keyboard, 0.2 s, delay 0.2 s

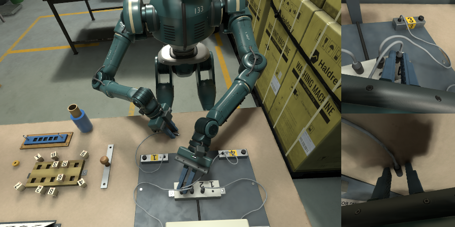R -47 680 476, 47 87 -16, 32 0 95, 27. L -16 639 230, -42 51 -75, -88 -4 47, 11. Base. Camera 1493, -7 76 65, 100 9 0

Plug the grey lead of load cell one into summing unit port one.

L> f7 w1 i1 l1 x11
